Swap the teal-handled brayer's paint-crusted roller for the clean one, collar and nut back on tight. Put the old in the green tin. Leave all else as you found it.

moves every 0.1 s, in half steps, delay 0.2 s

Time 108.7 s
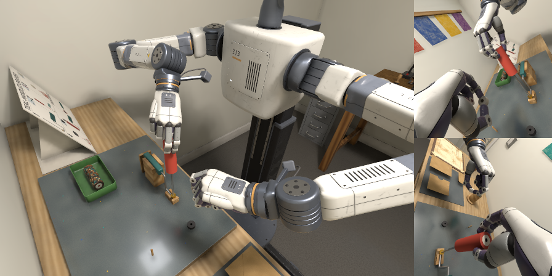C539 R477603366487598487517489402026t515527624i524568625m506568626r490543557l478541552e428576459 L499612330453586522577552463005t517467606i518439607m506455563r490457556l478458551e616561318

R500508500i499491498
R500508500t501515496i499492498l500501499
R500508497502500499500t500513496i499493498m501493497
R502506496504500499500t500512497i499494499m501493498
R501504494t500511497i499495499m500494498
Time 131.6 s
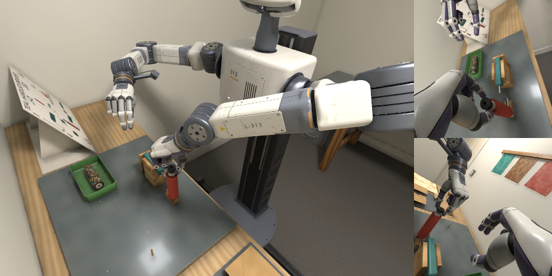C539 R443607393510582444514443419046t515516625i524577626m507577626r490540566l478539559e434594521 L478621363500600500590500457015t515474624i515432625m507455566r490458560l479460554e569541323

Lt501487498i502513498
Lt501483496i502516496r500500501
Lt498485497i503515496
hold
Lt497486496m500500501r500500501l501500501
Lt498485496i503515495
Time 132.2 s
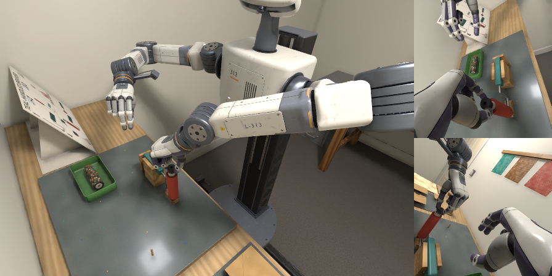C539 R443607393510582444514443419046t515516625i524577626m507577626r490540566l478539559e434594521 L478621363500600500590500457008t515469624i516437625m507455568r490458561l478460555e569541323

Lt499484496i504515495
Lt499483496i504516495
hold
Lt502483497i500516495
Li499516495
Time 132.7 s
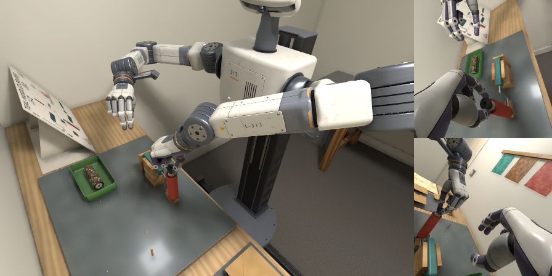C539 R443607393510582444514443419046t515516625i524577626m507577626r490540566l478539559e434594521 L478621363500600500590500457006t508467624i522438625m507455569r490458562l479460556e569541323

Lt497498500i503502500
Lt496501500i505499500
Lt496502500i503498500
Lt501505500i500496500
Lt507507500i493494500
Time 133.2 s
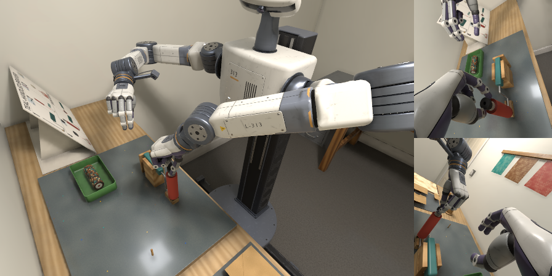C539 R443607393510582444514443419046t515516625i524577626m507577626r490540566l478539559e434594521 L478621363500600500590500457002t502465624i528441625m507455569r490458562l479460556e569541323

Lt512507500i488493500
Lt513505500i488495500
Lt509499499i492501499
Lt505491498i497510498
Lt502485497i501516497
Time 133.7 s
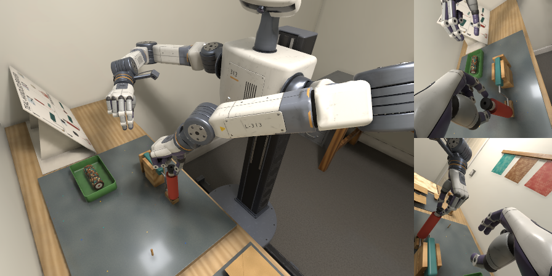C539 R443607393510582444514443419046t515516625i524577626m507577626r490540566l478539559e434594521 L478621363500600500590500457013t511472624i519433625m507455569r490458562l479460556e569541323

Lt498485496i502516496
hold
Lt498485496i503514495
Lt498485496i504515495
Lt498484496i504515495
